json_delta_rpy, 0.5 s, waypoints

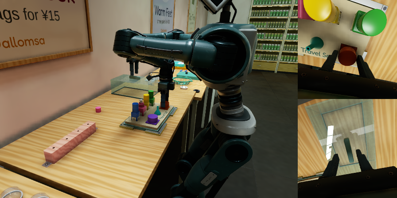R 507 -270 993, 1 0 -100, -17 -98 0, 46. L 262 -40 904, -1 0 -100, -9 -100 0, 52. Base. Camera 105 875 1283, 24 -90 -36, -97 -26 1

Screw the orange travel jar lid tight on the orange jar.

{"right": {"position": {"x": 0.1, "y": 0.1, "z": 0.1}}, "left": {"position": {"x": 0.1, "y": 0.0, "z": 0.0}, "rotation": {"roll": 0.7, "pitch": 0.0, "yaw": 63.7}}, "base": {"forward": -0.1, "left": 0.1, "turn_left": 0.0}}
